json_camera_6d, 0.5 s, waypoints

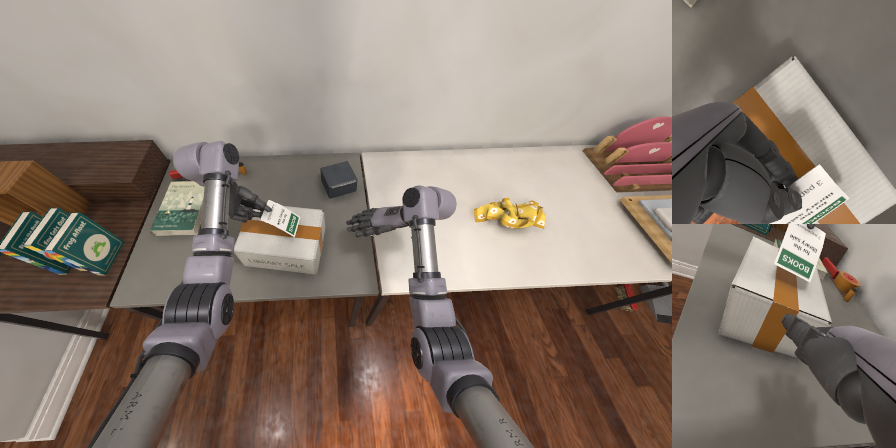R 131 51 764, -4 65 76, -90 -35 25, 28, tips 55 104 74, 30 141 100, 5 154 102, -20 145 98, -44 122 85. L -203 -41 724, 82 37 43, 55 -36 -75, 0, tips 16 -40 125, 21 -52 126, 5 -51 125, -12 -41 59, -28 -39 53. Base. Head 0 58. Camera 807, 0 -53 -85
{"right": {"position": [0.131, 0.051, 0.764], "rotation": [-0.426, 0.676, -0.601, -0.904, -0.349, 0.248], "gripper": 0.028, "thumb": [0.055, 0.104, 0.074], "index": [0.030, 0.141, 0.100], "middle": [0.005, 0.154, 0.102], "ring": [-0.020, 0.145, 0.098], "little": [-0.044, 0.122, 0.085]}, "left": {"position": [-0.203, -0.041, 0.724], "rotation": [0.127, -0.854, 0.505, 0.553, -0.362, -0.751], "gripper": 0.000, "thumb": [0.016, -0.040, 0.125], "index": [0.021, -0.052, 0.126], "middle": [0.005, -0.051, 0.125], "ring": [-0.012, -0.041, 0.059], "little": [-0.028, -0.039, 0.053]}, "base": [0.000, 0.000, 0.000], "head": [0.000, 1.012]}

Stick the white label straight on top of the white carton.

{"right": {"position": [0.110, 0.046, 0.759], "rotation": [-0.239, 0.785, -0.571, -0.965, -0.260, 0.046], "gripper": 0.028, "thumb": [0.055, 0.104, 0.074], "index": [0.030, 0.144, 0.096], "middle": [0.005, 0.153, 0.101], "ring": [-0.020, 0.144, 0.098], "little": [-0.044, 0.122, 0.085]}, "left": {"position": [-0.207, -0.037, 0.726], "rotation": [0.126, -0.851, 0.510, 0.539, -0.373, -0.755], "gripper": 0.000, "thumb": [0.015, -0.047, 0.123], "index": [0.021, -0.048, 0.124], "middle": [0.005, -0.049, 0.124], "ring": [-0.011, -0.041, 0.059], "little": [-0.027, -0.039, 0.054]}, "base": [0.000, 0.000, 0.000], "head": [0.003, 1.013]}
